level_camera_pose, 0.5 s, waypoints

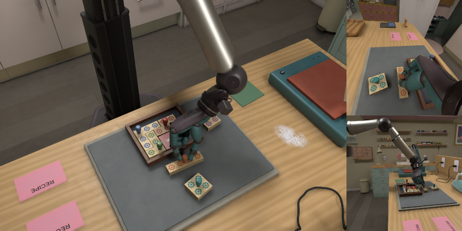R 27 707 450, 0 88 -48, -100 0 1, 4, tips 15 33 125, 16 59 126, 6 43 74, -10 40 65, -22 40 59. Camera 767, 0 77 64, 100 0 0
R507677362500588452400500501004t500500500i500500500m500500500r500500500l500500500

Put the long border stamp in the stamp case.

R507673363499588452400500502000t501510497i502491497m500500495r500500495l501500496
